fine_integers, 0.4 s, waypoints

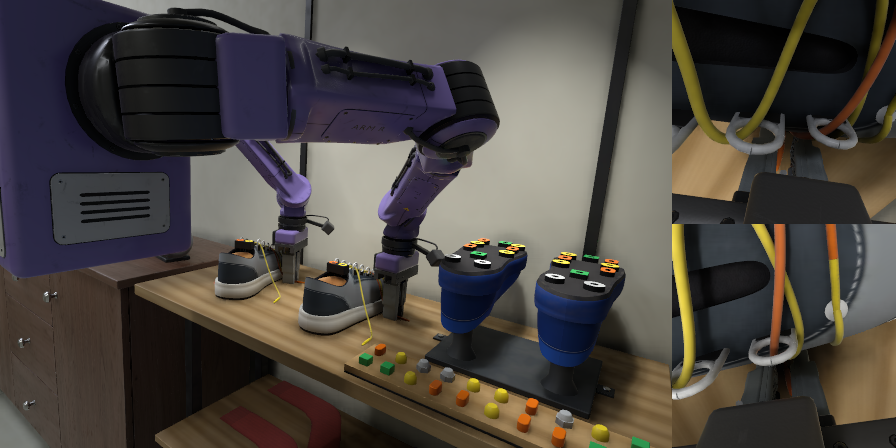R 568 -182 812, -1 0 -100, 100 4 -1, 16. L 573 116 812, 0 0 -100, 92 39 0, 15. Base. Camera -131 -578 1124, 77 61 -17, 63 -78 5
56753,-18192,81214,-21673,-22660,27,1565,57292,11578,81206,-17382,-26157,-32,1549,0,0,0

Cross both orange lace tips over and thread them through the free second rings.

56759,-18209,81244,-21607,-22788,70,0,57305,11567,81202,-17437,-26235,-16,49,0,0,9
